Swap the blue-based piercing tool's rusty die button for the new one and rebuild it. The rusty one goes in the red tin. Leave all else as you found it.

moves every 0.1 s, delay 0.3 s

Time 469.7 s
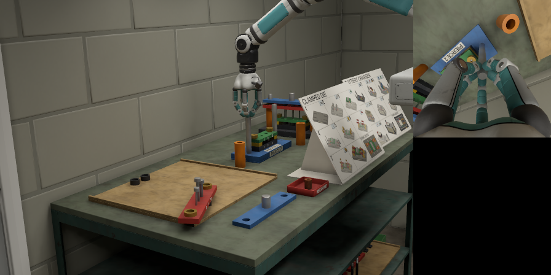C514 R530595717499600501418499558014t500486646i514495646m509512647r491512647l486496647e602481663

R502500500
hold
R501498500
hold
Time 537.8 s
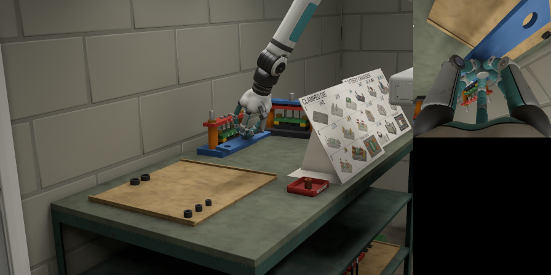C514 R523597665469590531436456563019t500481646i516494646m510513646r490513646l484494646e603459629

R497481550500499500500
R496481550500499500500
R496481551
R496481551500500500500r521475476
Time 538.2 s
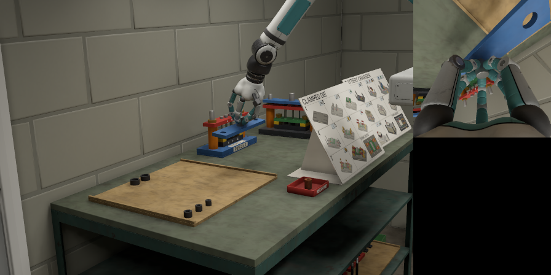C514 R521591687470591530435458563019t500481646i516494646m510513646r490513646l484494646e605460640

R497482551499500499500
R496480551
R496480551500499500500
R496480551
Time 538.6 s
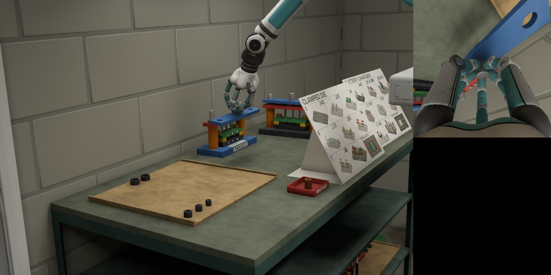C514 R518585710471591529435459564019t500481646i516494646m511513646r490513646l484494646e606464649

R496481551500500500500
R496480551
R496481550
R497484545
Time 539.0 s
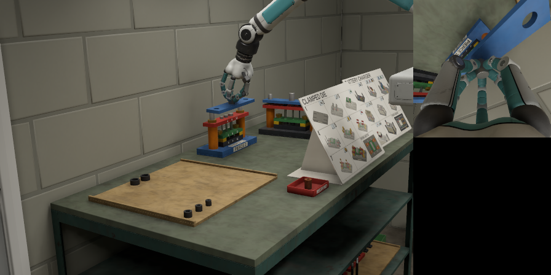C514 R516579732472592527433461563019t500481646i516494646m511513646r490514646l484494646e606472659

R497488539500500500500
R497494532
R498507523
R500516512
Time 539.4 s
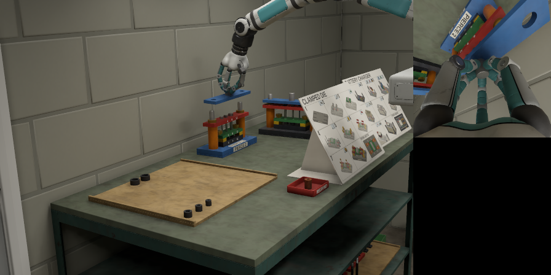C514 R513575753473593526433462564019t500481646i516494646m511513646r490514646l484494646e605486669

R501515504l533510474
R501506500m478475476
R502499499i468512474
hold
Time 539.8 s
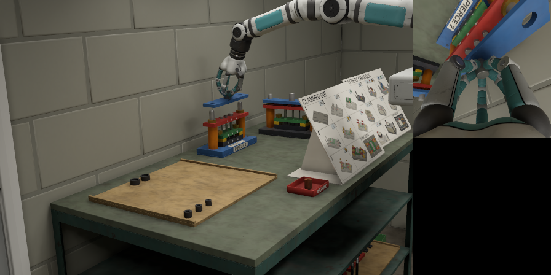C514 R512582762473593526433463564019t500481646i516494646m511513646r490514646l484494646e603503675

R502494499
hold
R502494497
R502493496500499500500
